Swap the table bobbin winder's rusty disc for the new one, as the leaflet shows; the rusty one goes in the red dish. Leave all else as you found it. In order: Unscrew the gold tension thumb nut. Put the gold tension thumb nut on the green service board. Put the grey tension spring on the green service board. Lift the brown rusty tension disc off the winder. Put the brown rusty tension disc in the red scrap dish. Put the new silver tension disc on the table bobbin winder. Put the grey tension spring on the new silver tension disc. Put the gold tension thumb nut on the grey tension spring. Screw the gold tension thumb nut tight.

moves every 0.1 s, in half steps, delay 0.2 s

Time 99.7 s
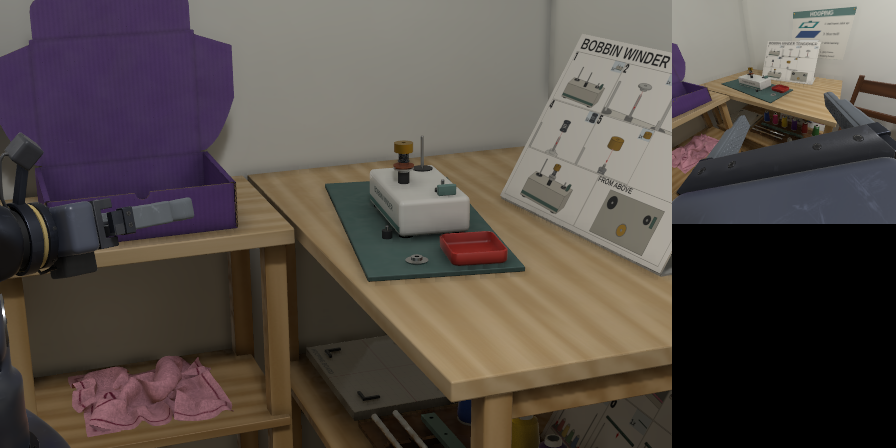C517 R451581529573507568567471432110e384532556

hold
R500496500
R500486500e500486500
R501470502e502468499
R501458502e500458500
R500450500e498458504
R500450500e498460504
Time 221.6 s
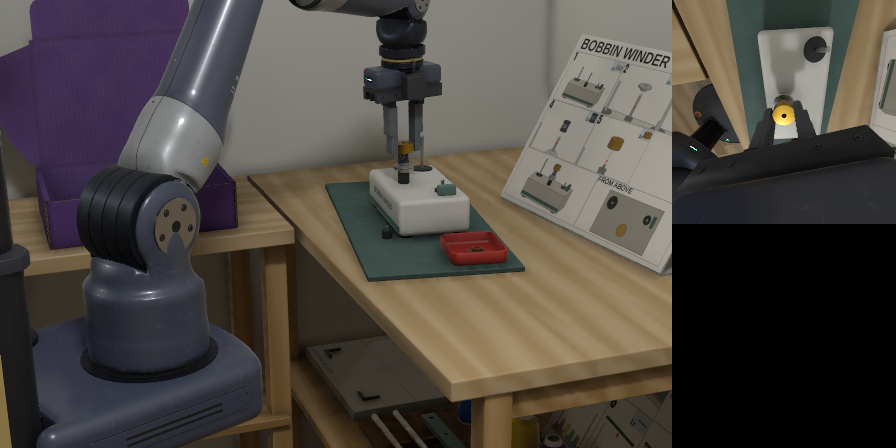C517 R524601667501600500590500543028e474518603

R500498497500500500500
hold
hold
hold
hold
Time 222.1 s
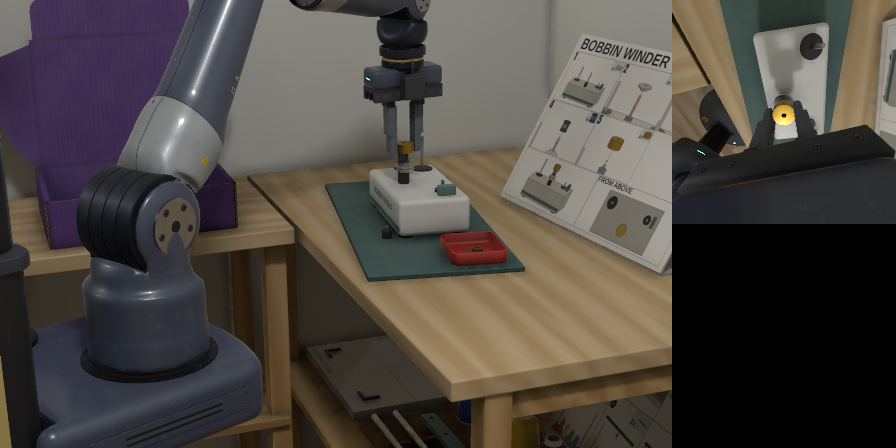C517 R524601667500600500593500536028e474518603

R499498498500500500514
hold
hold
R500498497
hold
hold
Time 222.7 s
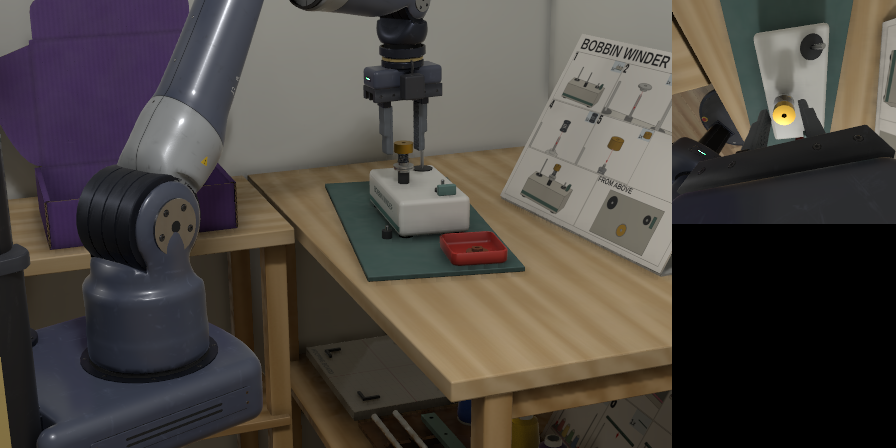C517 R524601667500600500593500536042e474518603

R498482497502500499518
R496462495
R491436489505500496500
R484418480509500493500
R472412468516500488500
R463420460523500484500
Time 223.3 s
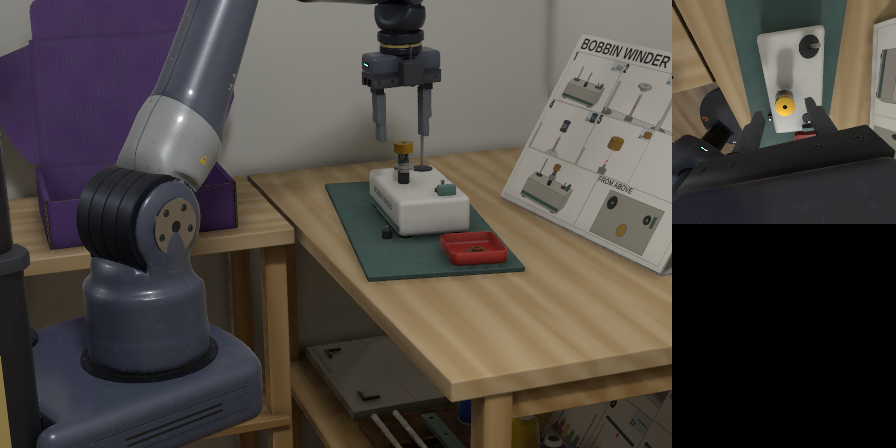C517 R523594667502600502593498536060e472516601

R457430453525500483500
R456444448522500485500
R463462458512500490500
R473478470506500495500
R483488483503500498500
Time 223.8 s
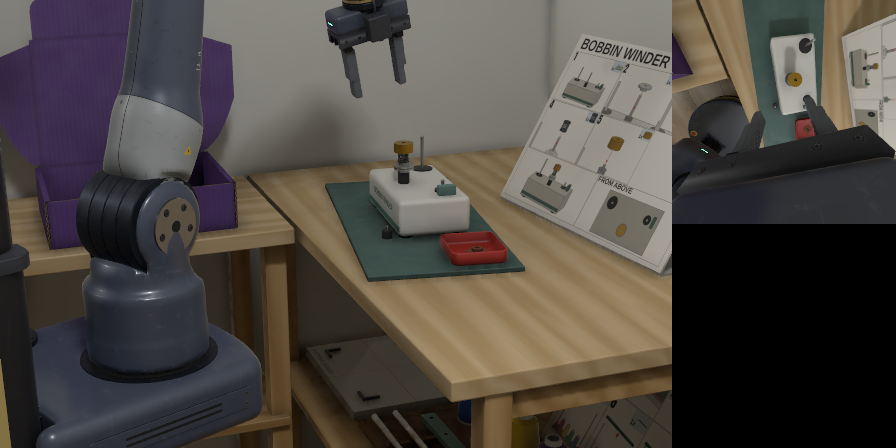C517 R513574656516597520592478533060e454503578

R493494491
R498498494
hold
hold
hold
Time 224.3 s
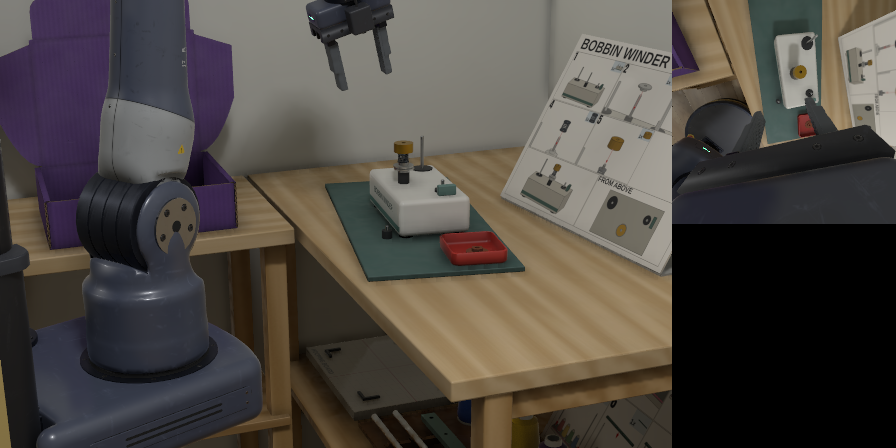C517 R509571652519595523591474533060e449501571

hold
hold
hold
hold
hold
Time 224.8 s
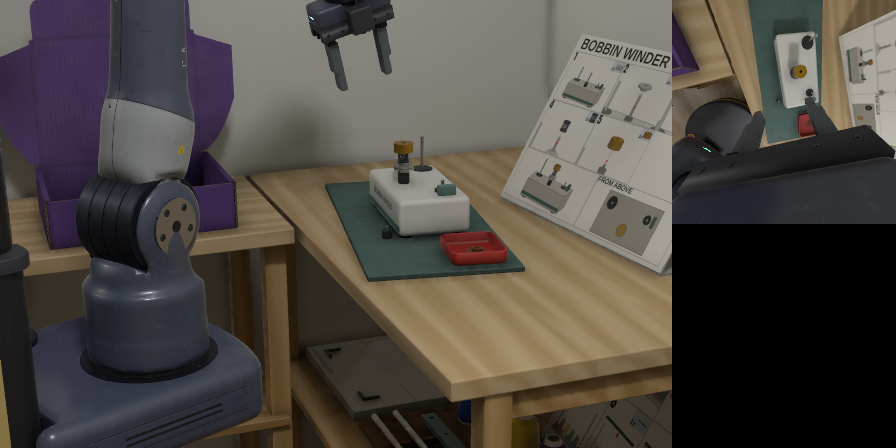C517 R509571652518596523591475533060e449501571

hold
hold
hold
hold
hold
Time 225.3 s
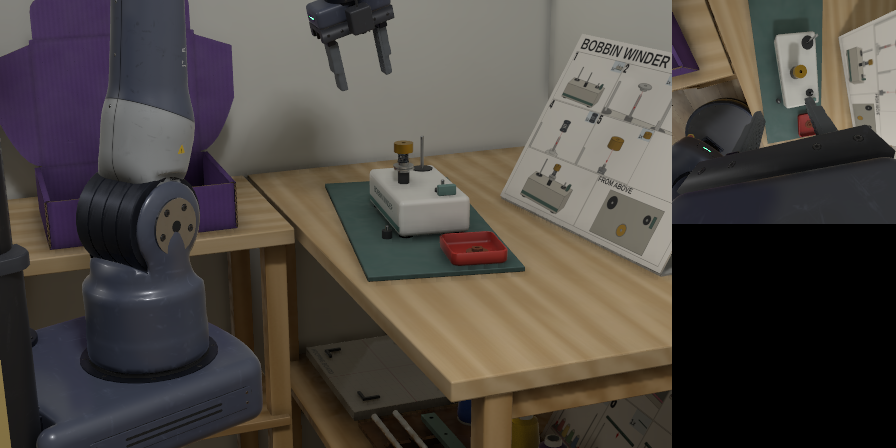C517 R509571652518596523591475533060e449501571

done
